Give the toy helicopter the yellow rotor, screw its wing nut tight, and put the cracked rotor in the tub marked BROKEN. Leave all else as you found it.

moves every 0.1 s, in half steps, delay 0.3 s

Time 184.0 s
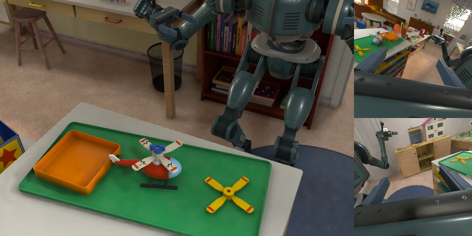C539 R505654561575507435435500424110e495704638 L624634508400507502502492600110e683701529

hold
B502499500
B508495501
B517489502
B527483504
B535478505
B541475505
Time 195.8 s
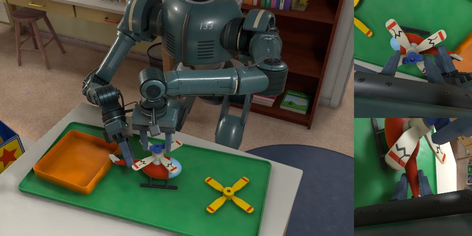C539 R463699438535564432494429430023e420699538 L480682438500600500404500527052e554635453

L500500500498612500500
L500500500498614502500
L500502500500614502500
L500500500500612500500
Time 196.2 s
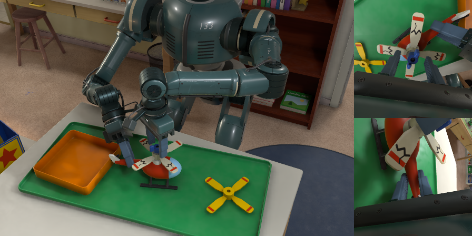C539 R463699438535564432494429430023e420699538 L480682438500600500455500589052e554636452

L500500500498612500500
L500500500498610500500
L500500500500604500500
L500500500500592500500
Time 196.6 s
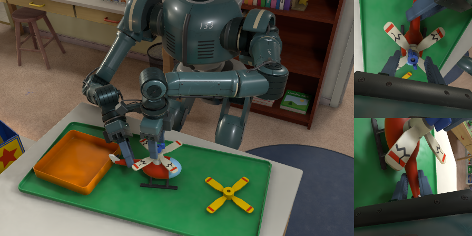C539 R463699438535564432494429430023e420699538 L480682438500600500537500593052e554637452

L500500500500564502500
L500500500500536502500
L500500500500516500500
hold
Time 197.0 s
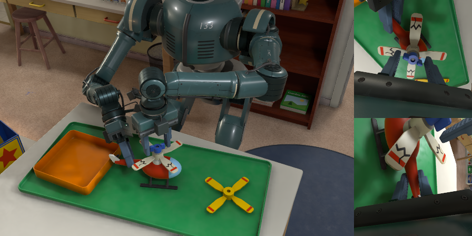C539 R463699438535564432494429430023e420699538 L480682438500600500590500543052e553638452

hold
L500500500500500500486
hold
hold
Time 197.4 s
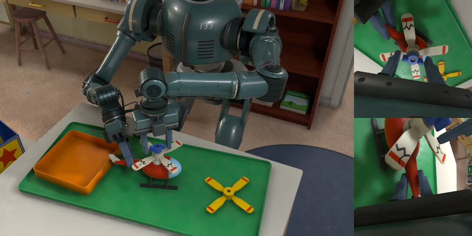C539 R463699438535564432494429430023e420699538 L480682438500600500596500527052e554639452

hold
L500500500500496500500
L500500500500472500500
L500500500500444500500
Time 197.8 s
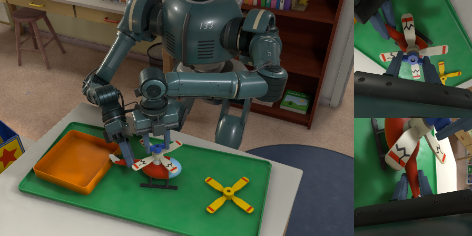C539 R463699438535564432494429430023e420699538 L480682438500600500596500527042e554639452

L500500500500416500500
L500500500502398498500e500490502
L500500500502390498500
L500500500502386498500
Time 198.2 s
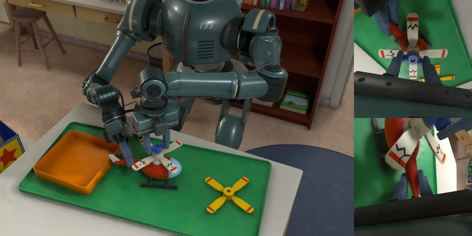C539 R463699438535564432494429430023e420699538 L480682438500600500589500546042e554639452

L502500500502386498500
L502500500502388500500
L502500502502388500500
L500500502504386500500
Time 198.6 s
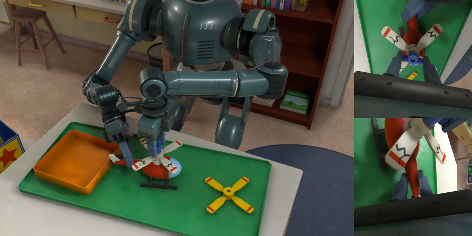C539 R463699438535564432494429430023e420699538 L480681438500600499531501595042e554637452

L500500502504386500500
L500500502504386500500
L500500502504386500500
L500500502504390500500
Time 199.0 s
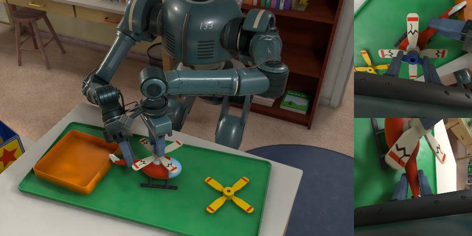C539 R463699438535564432494429430023e420699538 L480681438500600499450501587042e554636452

L500500502504396502500
L500500502504408502500
L500500502504436502500
L498500502504462502500e502490502
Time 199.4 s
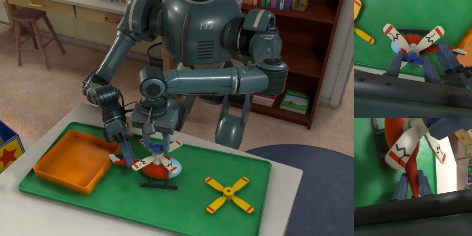C539 R463699438535564432494429430023e420699538 L480681438501600498403501522042e554635453

L498500502502484502500
hold
hold
L500500502502500502510
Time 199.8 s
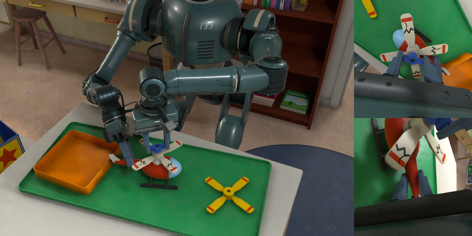C539 R463699438535564432494429430023e420699538 L480681438501600499404501473042e554633453

hold
hold
hold
L500500498500506502500
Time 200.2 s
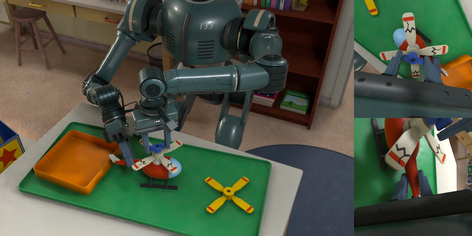C539 R463699438535564432494429430023e420699538 L480681438501600500404501471050e554632453

L500500500500528502500
L500500500500556500500
L500500500500582500500
L498500500500602500500
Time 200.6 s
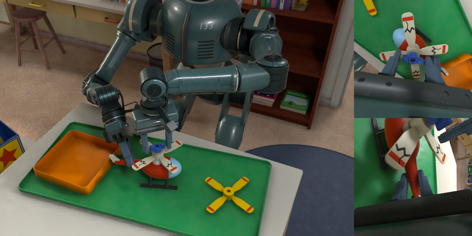C539 R463699438535564432494429430023e420699538 L480681438500600500403500475052e554633453

L500500500498612500500
L500500500498614502500
L500500500500614502500
L500500500500614500500
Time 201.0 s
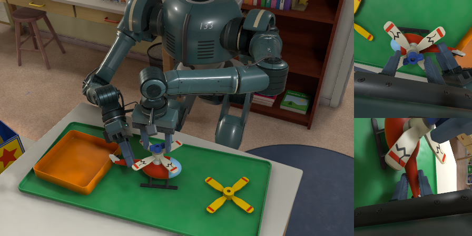C539 R463699438535564432494429430023e420699538 L480681438500600500407500537052e554634453

L500500500498614500500
L500500500498612502500
L500502500500612502500
L500500500500614500500
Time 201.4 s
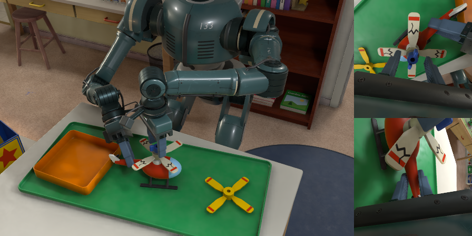C539 R463699438535564432494429430023e420699538 L480681438500600500465500594052e554636452

L500500498500614500500
L500500500498612502500
L500500500498604502500
L500500500500592500500
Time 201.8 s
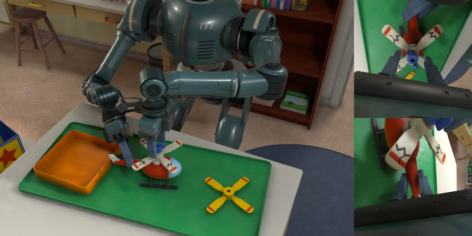C539 R463699438535564432494429430023e420699538 L480681438500600500546500589052e554637452

L500500500500564500500
L500500500500538500500
L502500500500516500500
hold
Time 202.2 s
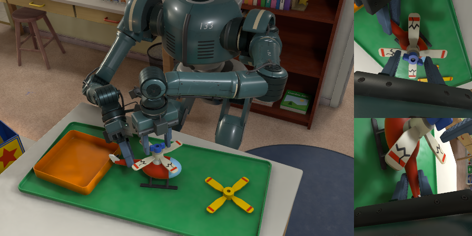C539 R463699438535564432494429430023e420699538 L480681438500600500593500538052e554639452

L500500500
L500500500500500500487
hold
L500500500
hold
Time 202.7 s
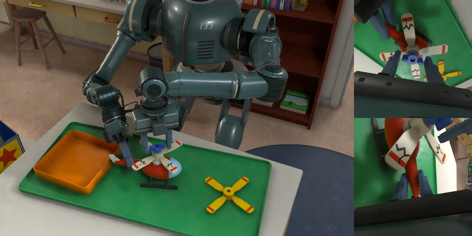C539 R463699438535564432494429430023e420699538 L480681438500600500596500527052e554639452

L500500500500496500500
L500500500500472500500
L500500500500444500500e498490500
L500500500500416500500
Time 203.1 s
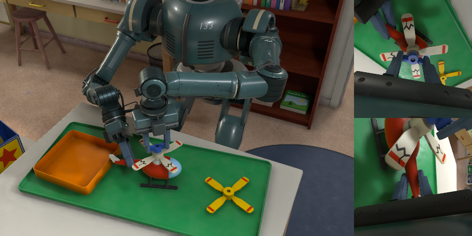C539 R463699438535564432494429430023e420699538 L480681438500600500596500527042e554639452

L500500500502398498500
L500500500502388498500
L500500500502386498500
L500500500502386498500
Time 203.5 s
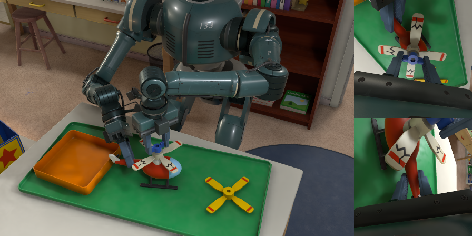C539 R463699438535564432494429430023e420699538 L480681438500600500580501560042e554637452

L500500500502386498500
L500500502502386500500
L500500502504388500500
L500500502504388500500
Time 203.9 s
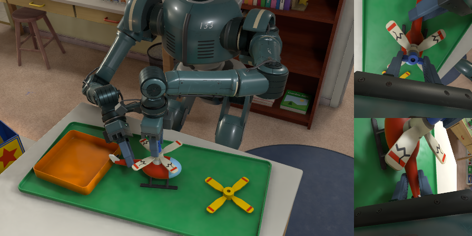C539 R463699438535565432494429430023e420699538 L480681438500600499511501599042e554637452

L500500502504386500500
L500500502504388500500
L500500502504390502500
L500500502504394502500e504488502
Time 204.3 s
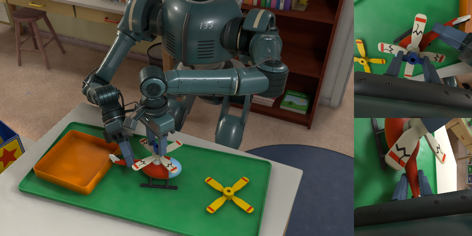C539 R463699438535565432494429430023e420699538 L480681438500600499433501575042e554636452

L500500502504408502500
L498500502504434502500
L498500502502462502510
L498500502502484502500
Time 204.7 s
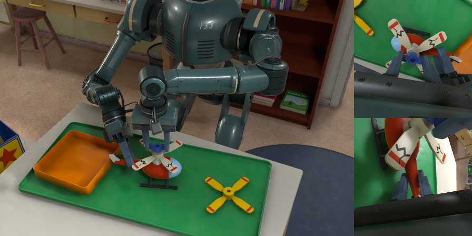C539 R463699438535564432494429430023e420699538 L480681438501600498400501504042e554634453

hold
hold
L502500498502504502500
L500500498500528502500
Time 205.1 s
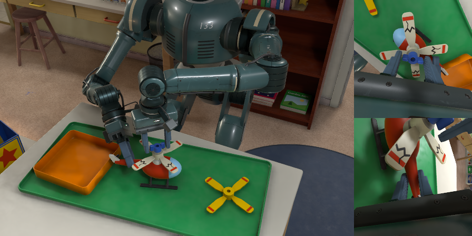C539 R463699438535564432494429430023e420699538 L480681438501600499404501471052e554633453

L500500500500556500500
L500500502500584500500
L500500500498602500500
L500500500498610502500
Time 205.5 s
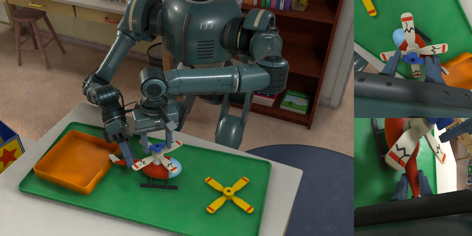C539 R463699438535564432494429430023e420699538 L480681438500600500402500479052e554633453

L500500500500614502500
L502500500500614500500
L500500500498614500500
L500502500498612502500
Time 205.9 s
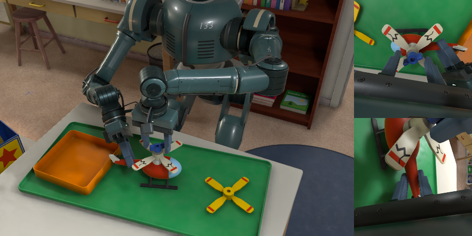C539 R463699438535564432494429430023e420699538 L480681438500600500412500547052e554635453

L500502500500612502500
L500500500500614500500
L500498500498614500500
L500500500498614502500
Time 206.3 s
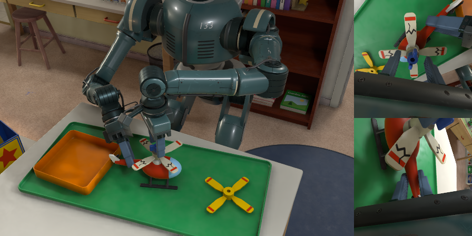C539 R463699438535564432494429430023e420699538 L480681438500600500474500597052e554636452

L500500498500612502500
L500500500500604500500
L500500500500590500500
L500502500500566500500
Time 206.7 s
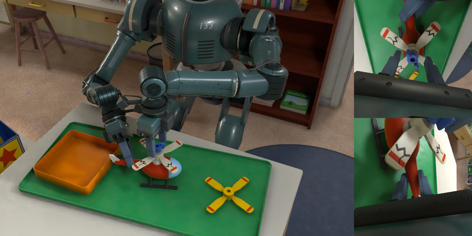C539 R463699438535564432494429430023e420699538 L480681438500600500555500584052e554638452

L500500500500538500500
hold
L500500500500504500500
hold
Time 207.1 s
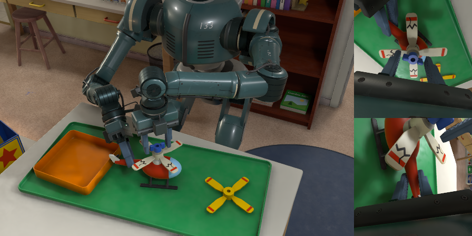C539 R463699438535564432494429430023e420699538 L480681438500600500594500534052e553639452

hold
L500500500500500500487
hold
hold
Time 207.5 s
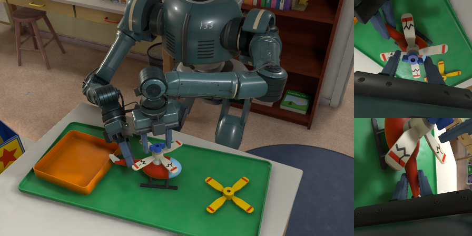C539 R463699438535564432494429430023e420699538 L480681438500600500596500527052e553639452

hold
L500500500500494500500e504492502
L500500500500472500500
L500500500500444500500
